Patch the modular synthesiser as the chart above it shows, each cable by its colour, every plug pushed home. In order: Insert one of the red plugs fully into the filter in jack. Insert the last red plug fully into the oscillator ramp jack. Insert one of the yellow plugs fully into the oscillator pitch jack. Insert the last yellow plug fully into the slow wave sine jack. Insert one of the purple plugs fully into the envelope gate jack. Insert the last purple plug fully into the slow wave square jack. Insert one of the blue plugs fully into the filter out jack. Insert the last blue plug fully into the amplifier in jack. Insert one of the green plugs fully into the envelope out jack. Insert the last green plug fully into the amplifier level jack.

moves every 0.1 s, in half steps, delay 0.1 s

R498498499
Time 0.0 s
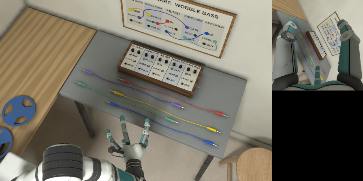C562 R474805370490521597599506509158t500410647i585472647m553573647r447573647l415472647e435700305

B502498500
B509494501
B517488502
B526483503
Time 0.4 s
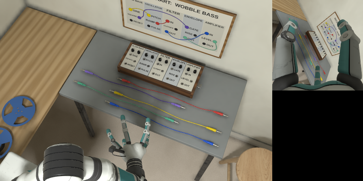C562 R476805371490521597599505509158t500410647i585472647m553573647r447573647l415472647e436700306

B534477504
B541473506
B546469506
B549467506
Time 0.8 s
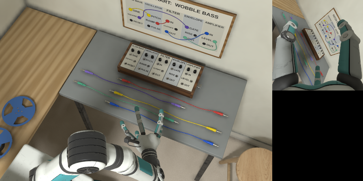C562 R491805381489521597599505510158t500410647i585472647m553573647r447573647l415472647e451700315

B552465507
B554464507
R500500500 B554464507
B552465507
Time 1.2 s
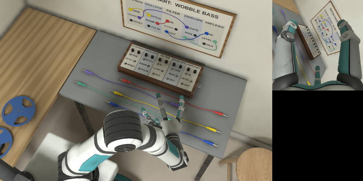C562 R514805396487521597599506512158t500410647i585472647m553573647r447573647l415472647e474700328

B549467506
B545470505
B539474505
B532478505
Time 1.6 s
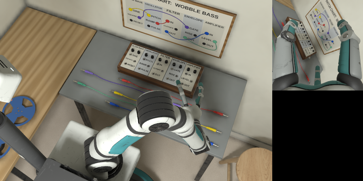C562 R535805410485521597599506514158t500410647i585472647m553573647r447573647l415472647e496700342

B525483503
B517488502
B508495501
hold
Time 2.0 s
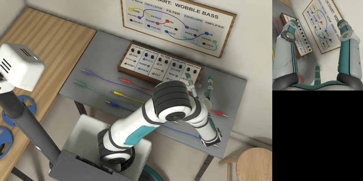C562 R544805417484521596599506515158t500410647i585472647m553573647r447573647l415472647e508700350

hold
hold
hold
hold
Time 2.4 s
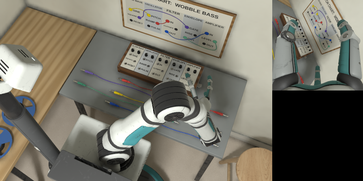C562 R543805417484521596599506515158t500410647i585472647m553573647r447573647l415472647e508700350

hold
hold
R502494499497504497500t500501500i499500500l501500500
R509488498491508495500t500504500i496501500m498497500r502497500l504501500
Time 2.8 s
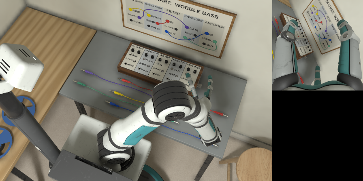C562 R544805417485521596599505515158t500410647i585472647m553573647r447573647l415472647e508700350

R515482498483512493500t500507500i493502500m496494500r504494500l507502500
R523478499479516492500t500510500i491503500m494492500r506492500l509503500
R530482498478520491500t500510500i490503500m494491500r506491500l510503500
R535490500477522493500t500508500i490503500m494491500r506491500l510503500
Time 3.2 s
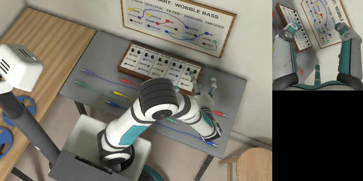C562 R548802417496534594600501504146t500419647i577475647m548565647r452565647l423475647e499695349

R537498501476522495500t500506500i490504500m494491500r506491500l510504500
R538504499478524498500t500505500i490504500m493491500r507491500l510504500
R540508499479524500500t500506500i490504500m493491500r507491500l510504500
R537512501479524500500t500507500i490503500m493491500r507491500l510503500
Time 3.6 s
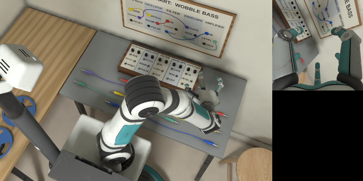C562 R557803417512549586599498487122t500428647i565479647m540555647r460555647l435479647e489691349

R537514501479526502500t500508500i489503500m494491500r507491500l511503500
R535518500480526503500t500508500i489503500m493491500r507491500l511503500
R531522501480526503500t500508500i489503500m493491500r507491500l511503500
R529526502480526504500t500509500i489504500m493491500r507491500l511504500
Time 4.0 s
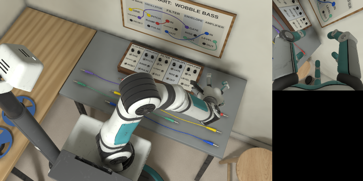C562 R566807417526562574595496470099t500437647i552483647m532544647r468544647l448483647e486690351

R527530502480526504500t500509500i489504500m493490500r507490500l511504500
R525534501482526505500t500509500i489504500m493490500r507490500l511504500
R520534502482526505500t500510500i489504500m493490500r507490500l511504500
R518534501480526504500t500510500i488504500m493490500r507490500l512504500
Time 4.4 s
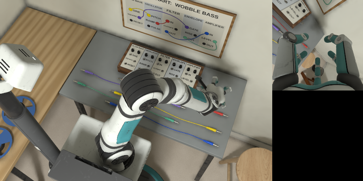C562 R572815417536573558588494453073t500448647i540487647m524533647r476533647l460487647e487691354

R516538501480526504500t500511500i492502500m496495500r504495500l508502500
R516538503480526503500t500511499i494502499m496495499r504495499l506502499
R514538502481526501500t500511499i496501499l504501499
R514538502481526501500t500511500
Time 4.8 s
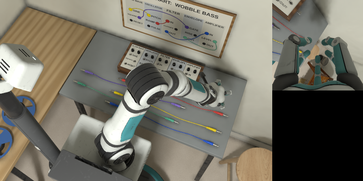C562 R576823417543581539577488438051t500462647i530490647m518526647r482526647l470490647e491693360

R512540502481528501500t500504499i492502498m496494498r504494498l508502498
R514542502479530500500t500499500i499500500m500499500r500499500l501500500
R514544502478530498500t500501500
R512544503478528496500t500504499i497501499m498497499r502497499l503501499
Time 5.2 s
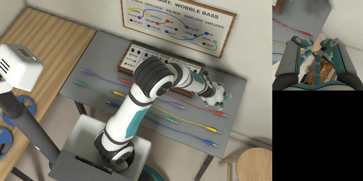C562 R579833417549586516563478425042t500467646i525491646m516522646r484522646l475491646e497698369

R512542503479528494500t500512496i487505494m492489494r508489494l513505494
R512542502479528492500t500501501i501500501m500501501r499501501l499500501
R510544501480528490500t500499502m503504502
R510542503481530488500
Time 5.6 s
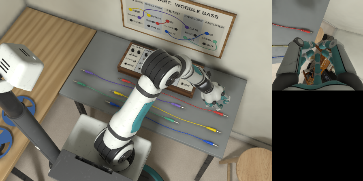C562 R582843417554584491545463418032t500474645i521493644m513518644r487518644l479493644e503706381

R512542503481528488500
R510540503483526489500
R508534500485522487500
R506526500489518488500
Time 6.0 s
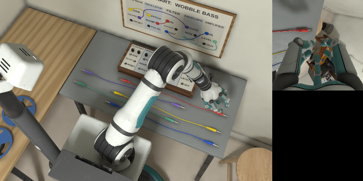C562 R584852417556576469524449418041t500471647i527491647m517523646r483523647l473491647e508719393

R504516499493510494500
R502508499497504497500
hold
hold
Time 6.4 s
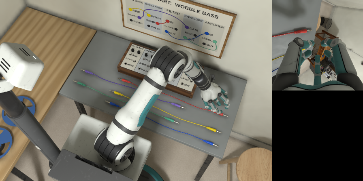C562 R585856417557572461515444419041t500471647i527491647m517523646r483523647l473491647e510726398

hold
R499498498500502500500
R500502500
R507516504
R514532508
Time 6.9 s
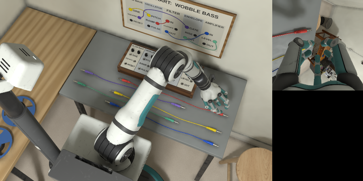C562 R585856417557572461515444419041t500471647i527491647m517523646r483523647l473491647e511727399

R516556509502500501500
R516570509
R510564503
R502546501502498501500
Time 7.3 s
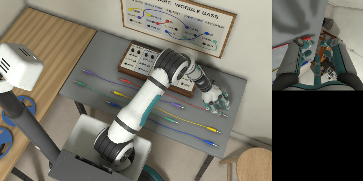C562 R589867420557572461515444418041t500471647i527491647m517523646r483523647l473491647e515736402

R498528499
R499514498
R501504498500500500500
hold
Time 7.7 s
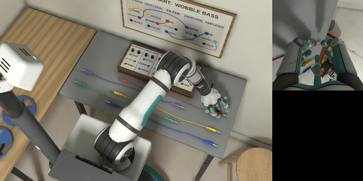C562 R589875420557573462515445418041t500471647i527491647m517523646r483523647l473491647e517742404

hold
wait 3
R497496497
hold
hold
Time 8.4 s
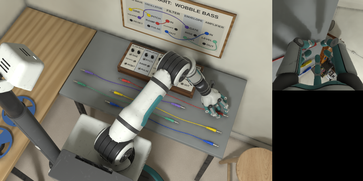C562 R589875420557573461515445418041t500471647i527491647m517523646r483523647l473491647e517742404

hold
R501502498
R501506498
R501508498
R501508498
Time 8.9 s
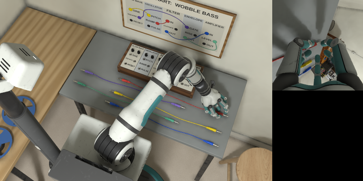C562 R589875420557573461515445418041t500471647i527491647m517523646r483523647l473491647e517743404

R501508498
R499508498
R498510499t500499500
R499498498
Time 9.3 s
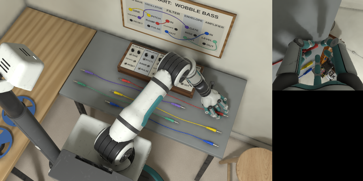C562 R589877420557573461515445418040t500473646i527491647m517523646r483523647l473492647e517744405

Rl498498500
Rt500497501
hold
hold
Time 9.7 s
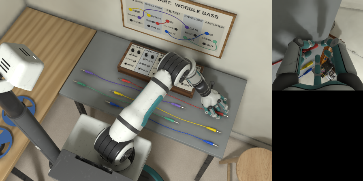C562 R589877420557573461515445418041t500472646i527491647m517523646r483523647l472491646e517744405

hold
R499504498500498500500t500501500i498501500m499499500r502498500l501500500
R499510496t500505500i494502500m497496500r504495500l504501500
R499512496t500508500i491503499m495493500r506493499l507502500
R501512496t500509501i489503500m494491500r506491500l509502501
R501510496t500509501i489503500m493491500r507491500l509501501
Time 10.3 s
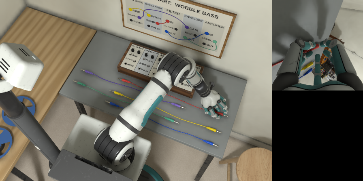C562 R589878419557573462516445418031t500478646i522493647m515520647r486519647l477494645e518745405

Rt500504501i495502500m497496500r503496500l510500501
Rt500504500i495502499m496495499r503495499l506497500
Rr502497499l508497499
Rt500507497i490503495m494492495r506492495l513498494
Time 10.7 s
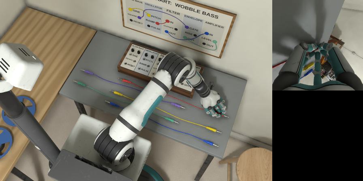C562 R589879420557573462516445418014t500485647i514496647m509513647r491512647l481500648e518745405

Rt500514492i482506488m489486489r511485488l523500487
Rt500519488i476508483m486481483r515480483l530502481
Rm487483485r513483485
R499492496
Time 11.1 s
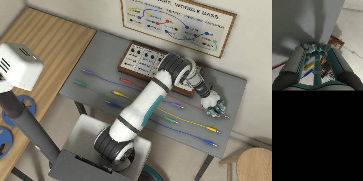C562 R589879419557573462516445418004t500487646i507497644m505507644r494507644l483502646e518746405

R499480498i482507486
R501466498
R500456500
R501446498
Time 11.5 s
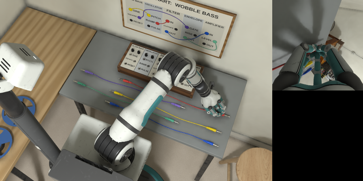C562 R589876419557573462516445418004t500487646i505497643m505507643r495506644l484502646e517742404

R499442498
R499452498
R498466499
R498482499
